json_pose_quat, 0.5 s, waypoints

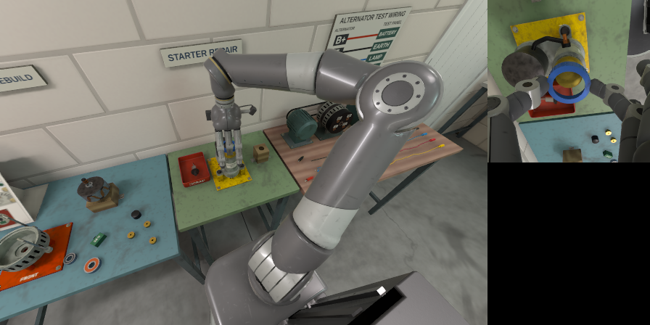R 500 -60 217, 0 0 -100, -95 32 0, 50, tips 0 -38 175, 30 94 177, 0 36 177, -30 97 175. Camera 9 122 722, 58 -29 -76, -45 -89 0
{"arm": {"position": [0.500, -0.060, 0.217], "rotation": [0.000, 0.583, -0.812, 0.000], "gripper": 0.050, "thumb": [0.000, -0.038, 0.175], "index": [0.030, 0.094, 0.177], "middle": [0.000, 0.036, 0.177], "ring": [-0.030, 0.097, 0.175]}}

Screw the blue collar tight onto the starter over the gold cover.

{"arm": {"position": [0.500, -0.060, 0.204], "rotation": [-0.001, 0.586, -0.810, 0.000], "gripper": 0.035, "thumb": [0.000, -0.008, 0.166], "middle": [0.000, -0.007, 0.161], "ring": [-0.030, 0.094, 0.177]}}
